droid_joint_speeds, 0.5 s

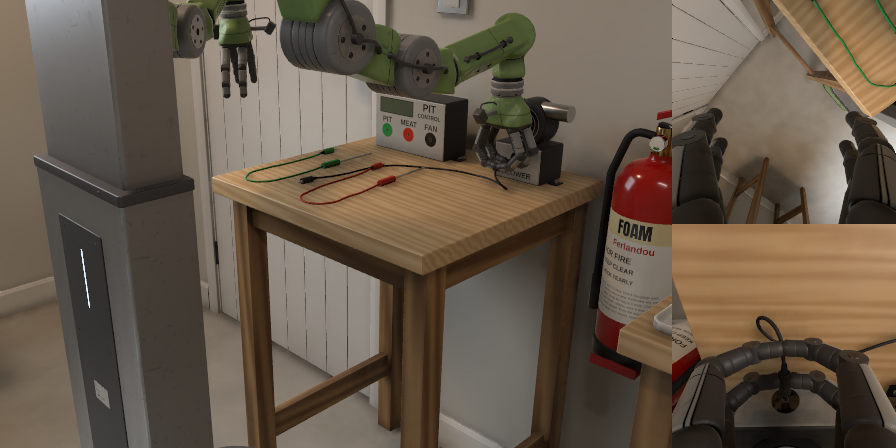R joints -3 18 40 41 139 120 52, 610 -171 33, 3 0 -100, 0 100 0, 0, tips 18 -6 129, 18 5 129, -18 11 128, -18 -10 128. L joints 34 -30 94 52 63 -150 73, 405 406 154, 5 0 -100, -71 -70 -4, 126, tips 18 74 147, 18 -74 147, -18 -74 147, -18 74 147. Torso joints 757. Base. Camera -568 -978 454, 63 69 -36, 74 -68 -1

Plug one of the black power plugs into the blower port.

[0.00, 0.21, -0.16, -0.11, 0.06, -0.12, 0.07, 1.00, 0.000, 0.000, 0.000, 0.000, 0.000, 0.000, 0.000, 0.000, 0.000, 0.000, 0.000, 0.000, -0.01, 0.02, -0.01, -0.01, -0.01, 0.00, 0.00, 0.00, 0.000, 0.000, 0.000, 0.000, 0.000, 0.000, 0.000, 0.000, 0.000, 0.000, 0.000, 0.000, 0.000, 0.000, 0.000, 0.000]
